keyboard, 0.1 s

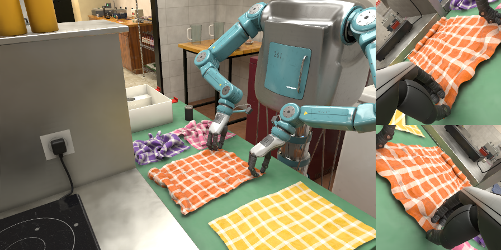R 101 586 993, 0 100 -1, -67 -1 -74, 13, tips 15 33 124, 21 61 125, 4 61 125. L 228 585 829, -1 100 0, 91 1 41, 13, tips 15 -33 124, 21 -61 126, 4 -61 125. Base. Camera 601, -1 44 90, 100 3 0

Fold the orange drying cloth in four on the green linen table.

R> d5 w3 e1 L> d3 r1 e1 z2
